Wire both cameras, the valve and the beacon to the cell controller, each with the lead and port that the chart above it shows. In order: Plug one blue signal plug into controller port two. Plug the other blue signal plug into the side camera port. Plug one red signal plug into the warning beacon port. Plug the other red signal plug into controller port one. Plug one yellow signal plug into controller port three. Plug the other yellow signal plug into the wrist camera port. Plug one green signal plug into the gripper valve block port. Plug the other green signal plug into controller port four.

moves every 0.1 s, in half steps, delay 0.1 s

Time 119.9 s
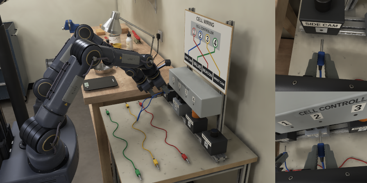C527 R532655551548582532526522406014e451578481 L518688602551584518526505404014e428588591

R527500500 L522500509
R524500504 L523498507
R525498506 L525496506
R526498508 L527496505
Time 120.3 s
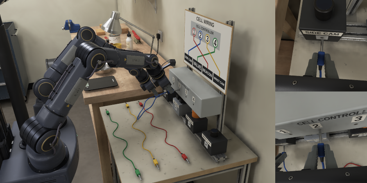C527 R538655552547582532526522406014e455581482 L523688604551584517526504403014e430591593

R529498506501500497500 L529496506
R529496506 L531496505
R532498507 L532498507
R530498508 L529498506
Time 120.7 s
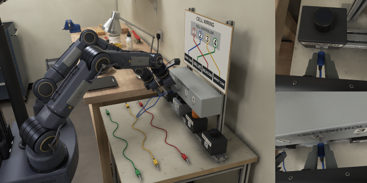C527 R543655553547582532526522406014e459585483 L528688605549585518526505404014e433596594

R528498507 L529498504
L516498501
hold
hold
R502496499 L501498497
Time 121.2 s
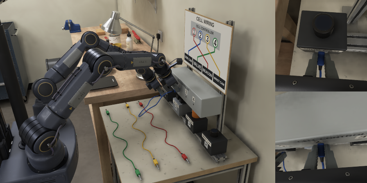C527 R545655554547582532526522406014e461588485 L531688606549585518526505404014e434598595

R494496496 L496498495
L493498495
R494496496
hold
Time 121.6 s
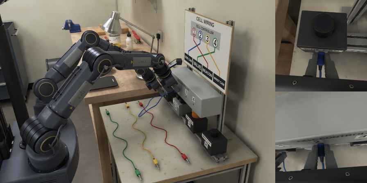C527 R545655554548582533526522406014e460587484 L531688606551584518526505404014e434597594

R494496496500500500500
hold
R494496496500500500517 L496496495500500500517
hold
hold
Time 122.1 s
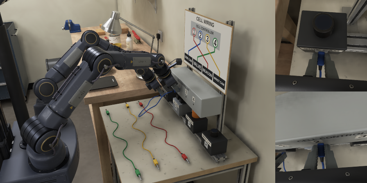C527 R545655554548581532526522406014e460586484 L531688606551584518526505404014e434597594

hold
hold
hold
hold
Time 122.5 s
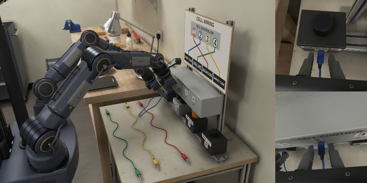C527 R544655554548581532526522406031e459586484 L530688606551584518526505404031e433596594

hold
hold
R481484489500506500500 L486490494500492500500
R463472478498514501500 L473480491499482498500
R451466463498524501500 L464470486499472498500e492460466
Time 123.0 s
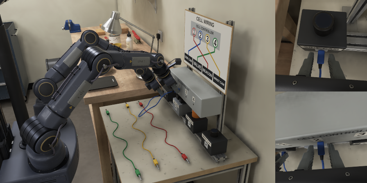C527 R542653553549582531523522405031e455582483 L529687605550584519530504405031e432593591

R455474448496530502500 L459470484500466500500e494460461
R472490438496532502500 L462474485498462501500e497464457
R491506431496534500500 L465478488498462501500e501472455
R501514428496534500500 L471484490500462500500e505480460
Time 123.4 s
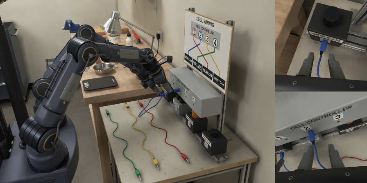C527 R535649544553583520505520402031e447576483 L522682603545584529550503413031e431586585

R501514428496534502500 L476490492500462500500
R501514428496534502500 L479492493499462498500
R501516428495532503500 L480496492499464498500
R499516429494532501500 L480496490498464501500
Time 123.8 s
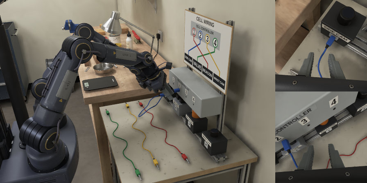C527 R535652528555583504480518404031e443574485 L516679602536584540572502431031e432582577

R499516429496534500500 L480494490498464501500
R499516429496534500500 L480494490500462500500
R499516429496534502500 L480494492500464500500
R499516429496534502500 L480496492500464500500
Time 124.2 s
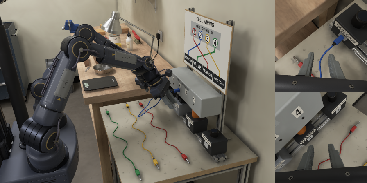C527 R536656513554583487457514411031e441574487 L512678600524585548588501453031e435582571

R499518429496534502500 L478496491497462499500
R501526437496532500500 L478498491497462499500
R504534445496534500500 L480502490500464500500
R506542453496534500500 L480506490500464500500
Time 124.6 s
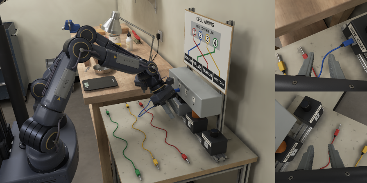C527 R536661499548583473436511424031e442576490 L508678598511585551598500479031e437583567

R510550460496534502500 L480510490500464500500
R510560466496534502500 L480514490499462498500
R512564470496532500500 L480516490497464499500
R513566472496532500500 L480516490498464501500
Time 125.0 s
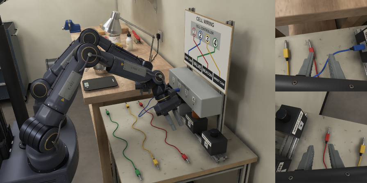C527 R538672490538583459419509442031e449585496 L504680596497585552600500506031e441586564

R513562476498530501500 L480514492500466500500
R510552480498526501500 L485512492500470500500
R506536484498518501500 L488508494500478500500
R501516493 L491504495500490500500
